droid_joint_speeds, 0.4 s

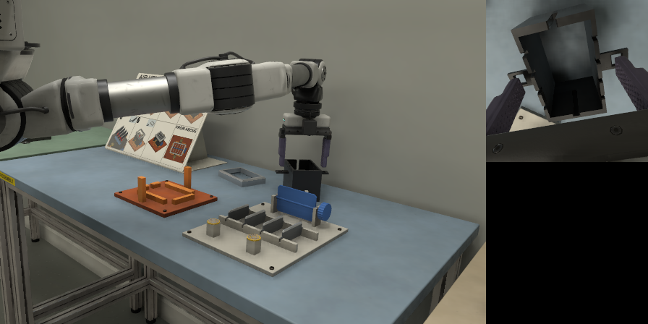R joints 45 98 -93 55 -82 92 -31, 877 -204 88, 0 0 -100, 65 -76 0, 98. Torso joints 563. Base. Camera -67 -678 346, 79 56 -25, 58 -81 4

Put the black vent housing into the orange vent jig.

[0.01, -0.03, -0.01, 0.02, -0.01, -0.03, 0.01, 0.47, 0.000, 0.000, 0.000, 0.000]
